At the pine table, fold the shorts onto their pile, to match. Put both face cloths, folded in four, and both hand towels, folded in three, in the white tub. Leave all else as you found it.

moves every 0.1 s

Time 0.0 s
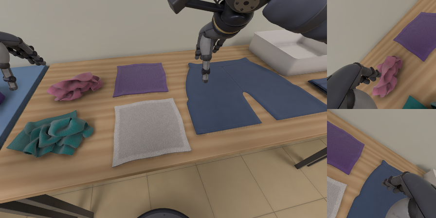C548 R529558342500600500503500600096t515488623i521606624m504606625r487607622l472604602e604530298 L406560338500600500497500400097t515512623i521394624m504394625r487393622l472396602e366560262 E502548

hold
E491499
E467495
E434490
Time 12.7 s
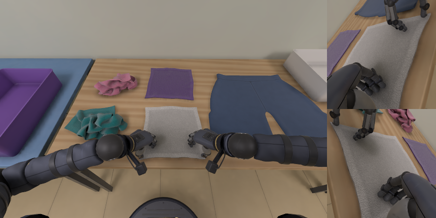C552 R537645311500600500436500577045t515517624i521576625m504576625r488577622l472579610e628575273 L484646310500600500435500424045t515483624i521424626m504424625r488423622l472421609e391607268 E500552

R501501500
R501502500i501500500 L499502500
Li500500499
R500502500 L500502500
R500503500m499500501 Li499500500m500500501
L500503500
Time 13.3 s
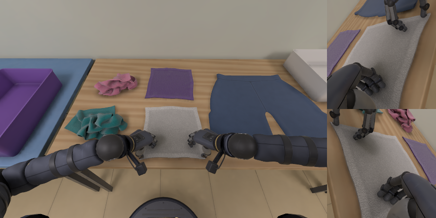C552 R537646311500600500436500577044t515517624i521576625m504576625r488577622l472579610e628575273 L484646310500600500435500424044t515482624i521424625m504424625r488423622l472421609e391607268 E500552

Rt500501500i500500501
hold
Rt501502500i500499500m500499500r500494500l500495500 Lt500498500i500501500m501501500r500506500l500505500
Rt501508499i500496499m500497499r500493500l500493500 Lt500493499i500503499m501502499l500506500
Rt501513498i500494499m500496499 Lt501488498i500506499m500504499
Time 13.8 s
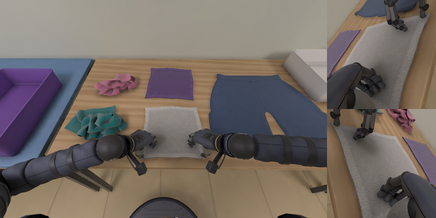C552 R537646311500600501436499577039t515521624i521574625m504575625r488571622l472574610e628575273 L484646310501600500435500424040t515479624i521425625m504425625r488428622l472426609e391607268 E500552

Rt501512498i500494499m500496499 Lt501487498i500507499r500502500
R501503500t501512498i499492499m500495500r500498500l500497500 L499502500t501485497i500509499m500505499r500502500l500502500
Rm500495500r500497500l500497500 Lt501488497i500509499m500506499r500503500l500503500
Rt500503500r500496500l500496500 L499502500t500494499i500506500m500505500r500504500l500504500
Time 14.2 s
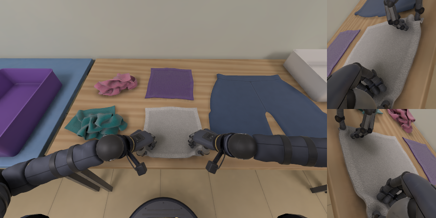C552 R537646311499600501436499576021t516534622i521569625m504570625r488568622l472570610e628575273 L484646310501600500435501424017t516463621i521433624m504430624r488431622l472429609e391607268 E500552

Rt499498501i500496500m500497500r500496500l500496500 L499503500t500502501i500503500r500504500l500504500
R501503499t499496501r500496500l500496500 Lt499506502i500501500m500503500r500504500l500504500
R501504499t499495501i500499500 Lt499506502m500502500l500503500
hold
R502503499t500496501i500501500r500502500l500502500 Lt500505502i500499501m500501501r500499500l500499500
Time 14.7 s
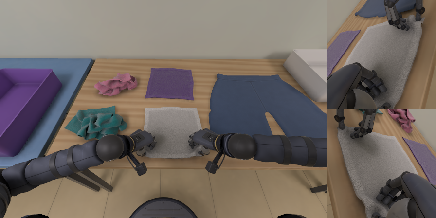C552 R537646311499600501436499576024t515530623i521568625m504569625r488565622l472567610e628575273 L484646310501600500435501424023t515469623i521433625m504431625r488435622l472433609e391607268 E500552

Rt500496501m500501500r500501500l500501500 Li500497501m500499501
Rt500501500i500499500m500499500 Lt500499500i500500501m500501500r499500500l501500500
R501504500t500506499i500496500m500498500 L499504500t500496500i500502500r500501500l500501500
Rt501508499m500497500 Lt500497500i500502500
Rt501511497i500493498m500496499r500499500l500499500 L499503500t500495499i500503499m500503500r500501500l500501500
R502503499t501512497i500491498m500495499r500498500l500498500 Lt501493498i500505499m500504500r500502500l500502500
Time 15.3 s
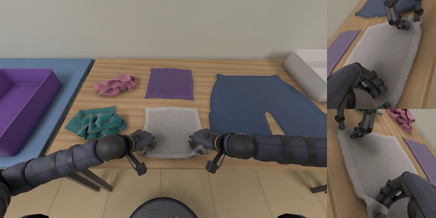C552 R536646311499600501436499576015t516537622i521566625m504568625r488565622l472567610e628575273 L484646310501600500435501424020t515467623i521434625m504431625r488436622l472434609e391607268 E500552

R502503499t501513495i500489497m500494499r500498500l500497500 Lt501489496i500507498m500505499
Rt501510496i500491498m500494499r500498500 Lt501486495i499510497m500506498
R502503499t501506498r500497500l501498500 Lr500501500
R502504499t500503499l501498500 Lt500495499i500506499l500501500
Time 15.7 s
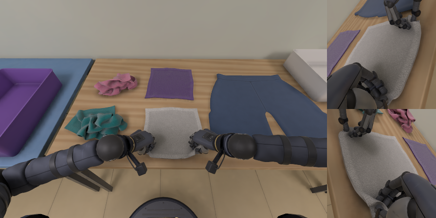C552 R536646311499600501435499576004t517544620i521562624m504564624r488562622l472564610e628575273 L484646310501600500435501424004t516455620i521438624m504435624r488438622l472436609e391607268 E500552

Rt500501500i499494499m500497500r500498500 L498503500t500498499i500505499m500503500r500501500
Rt500499501i499496499m500498500l500498500 Lt500499500r500501500l500501500
Rt499498501r500499500 Lt500501501i500504500r500502500l500502500
Rt499497502i500498500m500499500r500499500 Lt500502502i500503500m500501501
Rt500501500i500496499m500498500 L499504500t500498500i500505499m500502500r500502500
Rt500504499i500494499m500497500r500499500l500499500 Lt500497499m500503500r500502500l500502500
Rt501510496i500491498m500495499r500499500 L498503500t501492497i499508498m500504499r500502500
Rt501513495i499489497m500494499r500499500 Lt501492496m500504499
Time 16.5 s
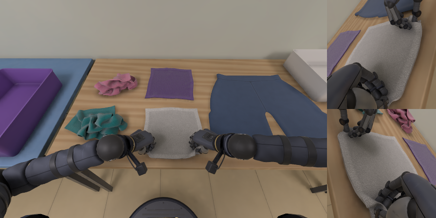C552 R536646311499600501435499576004t516543621i521560625m504562624r488559622l473560610e628575273 L484646310501600500435501424002t516455621i521440625m504438624r488441622l472439609e391607268 E500552

Rt502518491i499486495m500493497r500498500l500499500 Lt502486494i499512496m500506498r500501500
Rt502519491i499486495m500492498l500498500 Lt502485493i499513495m500506498r500501500l500501500
Rt503519491i499485495 Lt501488494i500512495m500505498r500501500
Rm501492498 Lt502489494i500513495m500504499r500502500l500502500
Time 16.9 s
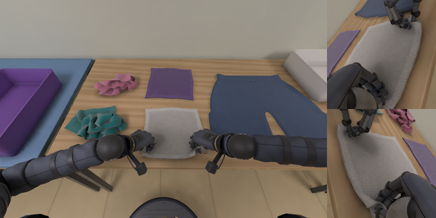C552 R536646311499600501435499576002t516544621i521560625m504561624r488557622l472559610e628575273 L484646310501600500435501424000t516447618i521441624m504443623r488442622l472440609e391607268 E500552

Rt503520490i500484494m501492497r500499500l500499500 L499503500i499514495
Rt503521490i500484494m501492497r500498500l500498500
R500500500500500500500 L500500500500500500500t499512507i500497501m500500503r500505500l501506500
Rm500491497 Li500497501
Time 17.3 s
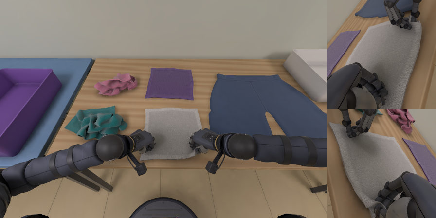C552 R536646311499600501435498576001t517544622i522559625m504561625r488555622l472557610e628575273 L484646310501600500435501424000t515448619i521441625m504444624r488445622l472443609e391607268 E500552

Ri498484494 Lt500509506m500502502r500505500l500506500
Rt502521489r500499500 Lt500501502m500504500r500505500l500505500
Ri499483494 Lt500497501m500505500r500505500
Rt503522489l500499500 Lt500497500m500505500
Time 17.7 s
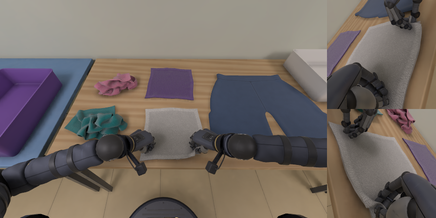C552 R536646311499600501435498576001t516544622i522559625m504560625r488554622l472556610e628575273 L484646310501600500435501424000t515455625i521439625m504448626r488452622l472451610e391607268 E500552

Rm501491496 L500500500m500505500
Rm501490496r500499500 L500498500501500500500t500493498i500502500m500502499r500496500l500496500
L500496499502499499500t502481493i500509498m501505497r500496500l500497500
L501495499502499499500t503471487i499514495m501508495r500497500
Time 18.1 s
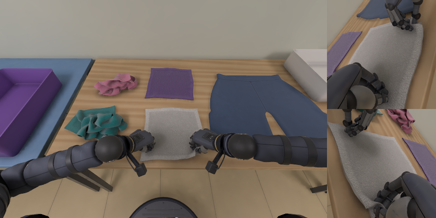C552 R536646311499600501435499576000t517544622i522558625m505560625r488553622l472555610e628575273 L484645309502600502436503423000t516451624i521441625m504449626r488450622l472448609e391607267 E500552

L501496499t503470485i499515494m501509495
hold
Lt503474486
L500500500t502486492i500512495m500505497l500499500
Lt501490493
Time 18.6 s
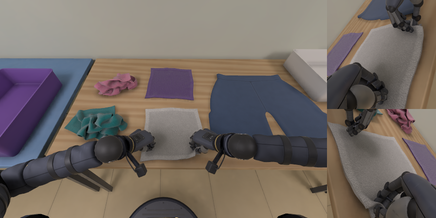C552 R536646311499600501435499576000t517544622i522558625m505560625r488553622l472555610e628575273 L485644309502600503436503423000t516447623i521439626m505450625r488450622l472448610e391607267 E500552

L501500499t500495496i499509497m500501499r500497500l500497500
Lt500502499i499507499m500499500l500497500
L502500499t499519502i500496501m500486502r500487501l500491500
L502500499t499525502i500488500m500481501r500484500l500482500
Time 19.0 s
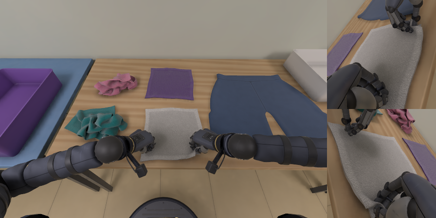C552 R536646311499600501435499576000t517544622i522558625m505560625r488553622l472555610e628575273 L485644309502600503436503423000t516454623i521441625m504448625r488445622l472443610e391607268 E500552

L501500499t499528502i500485500m500471502r500481500l499478500
Lt499521500i500484500m500483500r500489499l500483500
Lt500512500i500491500r500490500l501490499
Lr500493500
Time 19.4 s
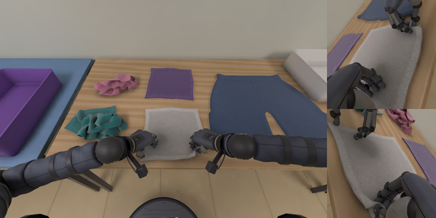C552 R536646311499600501435499576000t517544622i522558625m505560625r488553622l472555610e628575273 L485644309502600503436503423046t515483624i521423625m504422626r488426622l472421610e391607268 E500552

hold
Lm500499500
hold
L500501500501500500500
L500503500
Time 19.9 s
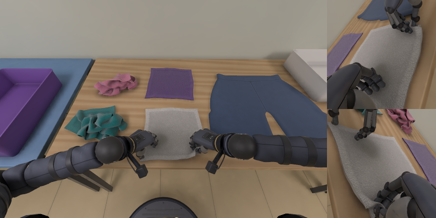C552 R536646311499600501435499576000t517544622i522558625m505560625r488553622l472555610e628575273 L485644309502600503436504423049t515485624i521422625m504421626r488421622l473419609e391607267 E500552

L500504500
L500504500
L500503500500501499500
hold
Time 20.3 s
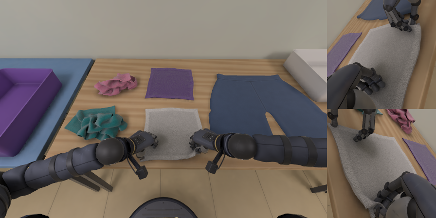C552 R536646311499600501435499576000t517544622i522558625m505560625r488553622l472555610e628575273 L485646309503600503436504424049t515485624i521422625m504421626r488421622l473419609e391608266 E500552

L500500501500500500500
hold
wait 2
L500501500
L500502500
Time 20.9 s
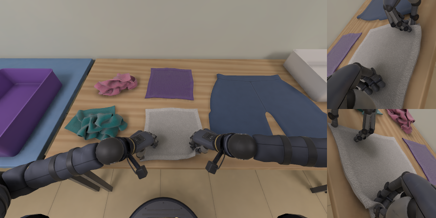C552 R536646311499600501435499576000t517544622i522558625m505560625r488553622l472555610e628575273 L485646309503600503436504424049t515485624i521422625m504421626r488421622l473419609e391608267 E500552

L500503500
hold
L500503500
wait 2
Lt500499500
hold
Lt500497500i500502500m500502500r500502500l500502500
Lt500496500r500506500l500507500
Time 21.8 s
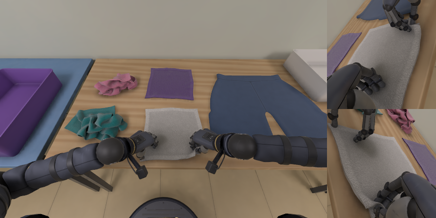C552 R536646311499600501435498576000t517544622i522558625m505560625r488553622l472555610e628575273 L485646309503600503435504424048t515485624i521422625m504422626r488421622l473419609e391608267 E500552

Lt501491499i500504499m500503499r500506500
Lt501487498i500506499m500503499r500505500
Lt501488498m500504499r500503500l500502500
Lt501490499i500505500m500504500r500503500l500502500
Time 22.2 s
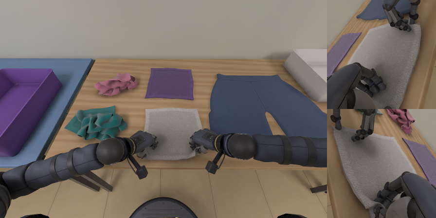C552 R536646311499600501435498576000t517544622i522558625m505560625r488553622l472555610e628575273 L485646309503600503435504424033t515474623i521428625m504425625r488428622l473426609e391608267 E500552

Lt500496500r500503500l500503500
L500502500t500500501m500503500r500503500l500504500
L500503500m500503500r500504500l500504500
Lt500503501l500503500
Ll500502500
Lt500504501i500500501l500500501
Lt500505501r500498500l500498500
Li500499500r500496500l500496500
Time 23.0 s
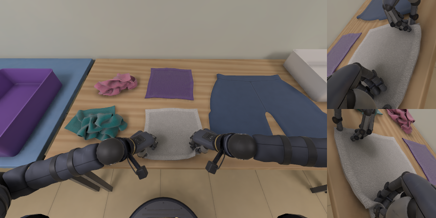C552 R536646311499600501435498576000t517544622i522558625m505560625r488553622l472555610e628575273 L486646309503600504435505424027t516471623i521431625m504429625r488433622l473430609e391608267 E500552

Lt499504501i500501500m500502500r500498500l500498500
Lt500501501i500502500m499500500r500504500l500504500
Lt500497500i500504500m500501500
L499504500t500493499i500506499m500502500
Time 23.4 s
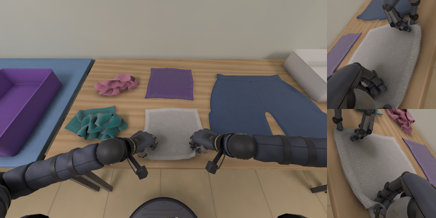C552 R536646311499600501435498576000t517544622i522558625m505560625r488553622l472555610e628575273 L486646309503600504435505424025t515470623i521433625m504430625r488435622l472433609e391608267 E500552

Li500506499m500503500r500502500l500502500
L499503500t501491498i499506498m500504499l500502500
Lt501493498i499506498m500504499r500502500l500502500
L499503500t501492498i500506499m500504499r500502500l500502500
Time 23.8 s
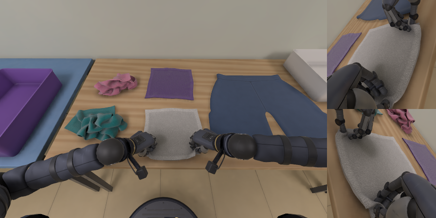C552 R536646311499600501435498576000t517544622i522558625m505560625r488553622l472555610e628575273 L486646309503600504435505424011t516461621i520439624m504433625r488437622l472435609e391608266 E500552

L499503500m500504499
L499503500t500497500r500502500l500502500
Lt500501501m500503500r500502500l500502500
L499504499t499503501i500501500r500503500l500502500
Lt499505502i500500501l500502500
L499504499t499506502i500499501
Lr500501500
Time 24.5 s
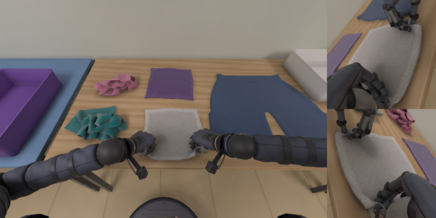C552 R536646311499600501435498576000t517544622i522558625m505560625r488553622l472555610e628575273 L486646309503600504435505424007t516460622i521441624m504436624r488441622l472439609e391608266 E500552

Lr500501500l500501500
Lt500503501i499500500
Lt500498500i500502500m500503500
Lt501492497i500506498m500504499
Lt502483493i500510496m500507498r500501500l500501500
Lt502482492i499512496m500508498
Lt502483492i499512495r500501500l500501500
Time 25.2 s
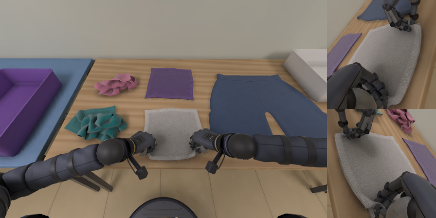C552 R536646311499600501435498576000t517544622i522558625m505560625r488553622l472555610e628575273 L486647309503600504435505424000t516451619i521444624m504441623r488443622l472441609e391608266 E500552

Lt502487494i499512496m500505499r500502500l500502500
Li499513495r500502500l500502500
Lt503488495i499514495m501505499r500503500l500502500
Lt503488494i499515494m501505498l500502500
Lt503487494r500502500l500502500
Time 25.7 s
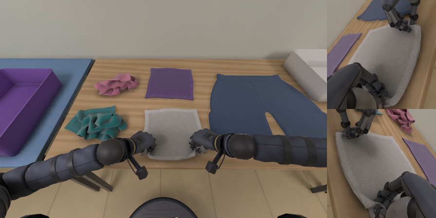C552 R536646311499600501435498576000t517544622i522558625m505560625r488553622l472555610e628575273 L486646309503600504435505424000t515448618i520444625m504444623r488446622l472443609e391608266 E500552

L498505500i500516494m500505498r500502500l500502500
hold
hold
Lt503487493r500501499l501501500
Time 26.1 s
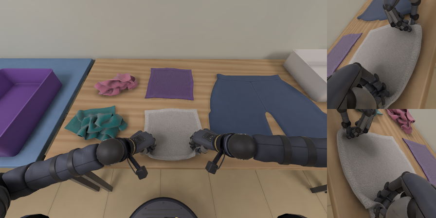C552 R536646311499600501435498576000t517544622i522558625m505560625r488553622l472555610e628575273 L486646309503600504436506424000t515448619i522444625m504446623r488448622l472446609e391608266 E500552

Li498516494
R500498501 L499501499r500501500
R500494501 L499497500498500502500t503486493
R500488502499500500500 L500491502497500502500i497516493m500504499l500501500
R500484503 L500484504497500502500r500501500
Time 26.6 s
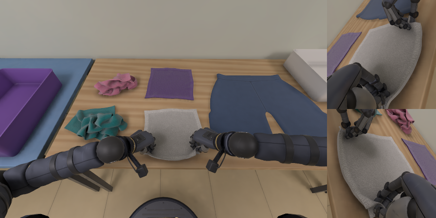C552 R536643311499600500436499576000t517544622i522558625m505560625r488553622l472555610e628574273 L485644309502600502436502424000t515447619i523446625m504446623r488448622l473446609e392607268 E500552

R500483504499500499500 L500481505498500502500t503486492i497516493m500505498l500501500
R499484505 L500482506499500502500t504485492i497516493r500501500l500501500
R499486506 L499485507499500501500t500509506i498504501m500502502r500504500l500504500
R500492504 Lr500500499l500501500
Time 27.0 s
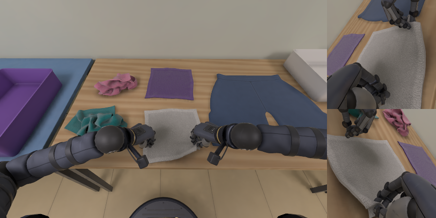C552 R536637313500600499436500576000t517544622i522558625m505560625r488553622l472555610e629571275 L485638311499600500436499424000t514448619i523446625m503446624r488449622l473448609e393606273 E500552

Lt501508504i498504499m501501501r500499500l500499500
Lt502497499i498509497m501503499r500498500
Lt502494497
L501500500t502497499i500501500m500501499r500498500l500498500
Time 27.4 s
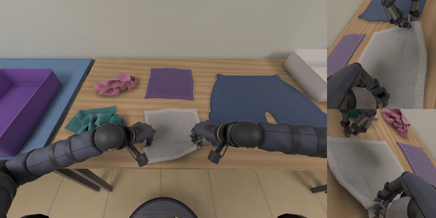C552 R536636314500600499435500576000t517544622i522558625m505560625r488553622l472555610e629570275 L485637312499600499436499424000t513455623i521448626m504448626r488449622l472447609e393605274 E500552

L502501499t501504500i501498500m500498499r500496500l500496500
L503503498t501513500i501490500m500493500r500490500l499490500
L503504497501500499500t501508501i500494501m500496500r500496500l500496500
L503504497t501513500i500489499m500490500r500492500l499491500
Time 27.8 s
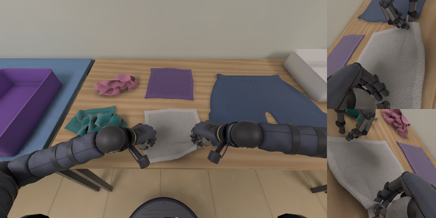C552 R536636314500600499436500576000t517544622i522558625m505560625r488553622l472555610e629570274 L486638311500600500436500424007t514464624i522442627m504443625r488442622l472440609e394606273 E500552

L503503497t500504500i500496499m500496500r500497500l501496500
L504503497500501500500t500511500i500490499m500489500r500489500l499489500
L504504498t500503500i500497499m500496500r500495500l501496500
L504504498501500500500t500510501i499490500m500489500r500490500l500490500
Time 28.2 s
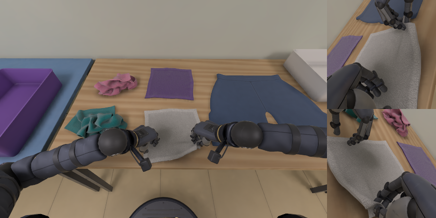C552 R536636314500600499436501576000t517544622i522558625m505560625r488553622l472555610e629570274 L488639310500600500435500424025t515473624i521434625m504433625r487433622l472431609e395608273 E500552

L503504497501500499500t500503501i500497500m500497500r500496500l501497500
L503503497t500511500i500490500m500490500r500489500l500489500
L503503497t501503500i500497500m500498500r500497500l500497500
L504503497501501500500t501510500i500490500m500490500r500490500l500490500
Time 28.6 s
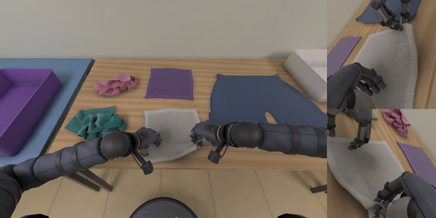C552 R536636314500600499436501576000t517544622i522558625m505560625r488553622l472555610e629570275 L489641309501600501435502424042t515481625i521425626m504425625r487424622l472422610e396609272 E500552

L504504498t500503500i500497500m500497500r500498500l500498500
L504504498t500510500i500490500m500490500r500490500l500491499
L503503497500500499500t500503500i500498500m500498500r500498500l500498499
L502502498t500510500i500491500m500490500r500490500l500491499
